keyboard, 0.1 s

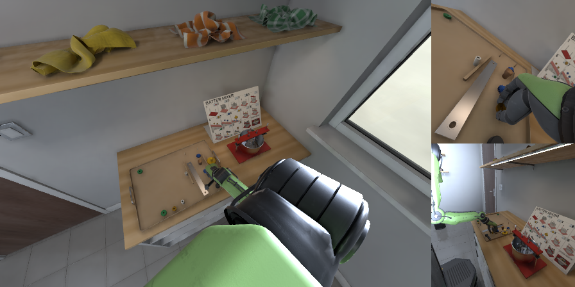R -27 801 361, 0 100 0, -44 0 90, 14, tips 14 32 125, 24 61 126, 6 61 125, -10 40 62. Base. Head -41 53. Camera 825, 0 80 61, 100 0 0

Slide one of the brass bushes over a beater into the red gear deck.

> x14 ring 0 0 -2
